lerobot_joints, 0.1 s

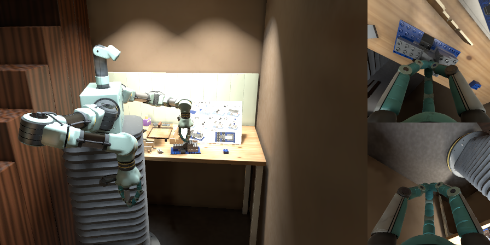R joints 67 124 -82 134 -114 86 84, 148 -519 170, 1 0 -100, 14 99 0, 0, tips 0 -7 146, 7 5 146, -6 5 146. L joints 63 44 -69 107 -148 118 69, 470 229 83, 1 -1 -100, 64 77 0, 0, tips 0 5 147, 7 -5 147, -7 -5 147. Torso joints 410. Base. Camera 226 -1427 810, 13 93 -34, 99 -14 -1
{"right_j1.pos": 66.6, "right_j2.pos": 123.7, "right_j3.pos": -82.2, "right_j4.pos": 133.9, "right_j5.pos": -114.3, "right_j6.pos": 85.8, "right_j7.pos": 84.1, "right_grip.pos": 0, "right_thumb_x.pos": 0.0, "right_thumb_y.pos": -6.8, "right_thumb_z.pos": 146.3, "right_index_x.pos": 7.4, "right_index_y.pos": 4.7, "right_index_z.pos": 146.0, "right_middle_x.pos": -5.8, "right_middle_y.pos": 4.8, "right_middle_z.pos": 146.3, "left_j1.pos": 63.2, "left_j2.pos": 44.3, "left_j3.pos": -69.3, "left_j4.pos": 106.8, "left_j5.pos": -147.9, "left_j6.pos": 118.0, "left_j7.pos": 68.6, "left_grip.pos": 0, "left_thumb_x.pos": 0.0, "left_thumb_y.pos": 5.1, "left_thumb_z.pos": 146.7, "left_index_x.pos": 6.6, "left_index_y.pos": -4.6, "left_index_z.pos": 147.2, "left_middle_x.pos": -7.0, "left_middle_y.pos": -4.8, "left_middle_z.pos": 146.7, "t1.pos": 410.5, "forward.pos": 0.0, "left.pos": 0.0, "turn_left.pos": 0.0}

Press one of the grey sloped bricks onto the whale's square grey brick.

{"right_j1.pos": 66.5, "right_j2.pos": 123.4, "right_j3.pos": -81.9, "right_j4.pos": 133.9, "right_j5.pos": -114.3, "right_j6.pos": 86.0, "right_j7.pos": 84.2, "right_grip.pos": 0, "right_thumb_x.pos": 0.0, "right_thumb_y.pos": -3.8, "right_thumb_z.pos": 145.3, "right_index_x.pos": 3.3, "right_index_y.pos": 3.6, "right_index_z.pos": 144.1, "right_middle_x.pos": -1.6, "right_middle_y.pos": 1.9, "right_middle_z.pos": 143.8, "left_j1.pos": 61.6, "left_j2.pos": 44.0, "left_j3.pos": -69.5, "left_j4.pos": 105.7, "left_j5.pos": -148.2, "left_j6.pos": 116.5, "left_j7.pos": 68.6, "left_grip.pos": 23, "left_thumb_x.pos": 0.0, "left_thumb_y.pos": -21.8, "left_thumb_z.pos": 127.8, "left_index_x.pos": -25.0, "left_index_y.pos": 14.8, "left_index_z.pos": 118.2, "left_middle_x.pos": 24.1, "left_middle_y.pos": 13.7, "left_middle_z.pos": 118.6, "t1.pos": 410.2, "forward.pos": -0.2, "left.pos": 0.1, "turn_left.pos": 0.0}
